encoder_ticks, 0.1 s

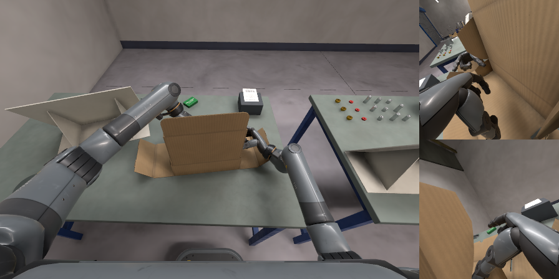R joints 2 16 -3 89 104 -45 -20, 572 -109 94, 12 96 -24, 96 -5 29, 74, tips 19 -16 119, 29 105 124, 6 44 75, -13 40 66. L joints 47 30 -41 74 89 -87 -49, 552 80 94, -28 7 -96, 5 100 6, 31, tips 17 -14 112, 27 -78 112, 6 -44 75, -13 -40 67. Torso joints 691. Base. Head 0 52. Camera 123 0 659, 62 0 -79, 0 -100 0
2075,2235,2018,3066,3233,1538,1825,74,19,-16,119,29,105,124,6,44,75,-13,40,66,2587,2394,1585,2891,3056,1060,1486,31,17,-14,112,27,-78,112,6,-44,75,-13,-40,67,691,0,0,2048,2047,2640

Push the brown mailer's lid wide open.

2076,2227,2024,3054,3241,1530,1803,75,13,-18,118,29,105,124,6,44,75,-13,40,66,2603,2404,1596,2946,3101,1038,1608,22,17,-19,108,26,-74,110,6,-44,74,-13,-40,66,691,0,0,2048,2047,2640
